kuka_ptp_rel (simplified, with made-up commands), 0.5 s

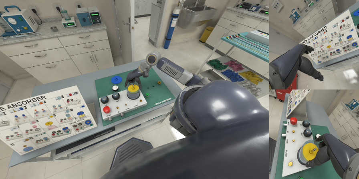R joints 72 66 -81 103 88 -74 -19, 430 -219 139, -16 8 -98, 67 74 -5, 61, tips 15 -4 125, 15 99 126, 6 45 63, -10 43 56, -22 42 50. L joints -91 -67 146 124 83 -114 16, 319 370 309, 0 0 -100, -100 0 0, 96, tips 15 12 123, 21 -106 124, 4 -106 125, -13 -107 122, -28 -104 102. Torso joints 558. Base. Head -30 54. Camera 96 -37 629, 51 -30 -81, -50 -86 0

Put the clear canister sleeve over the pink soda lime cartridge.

R: PTP_REL {A1 0.90, A2 -1.26, A3 -0.28, A4 0.16, A5 -0.31, A6 0.95, A7 -1.28}
R: GRIP(46.5)
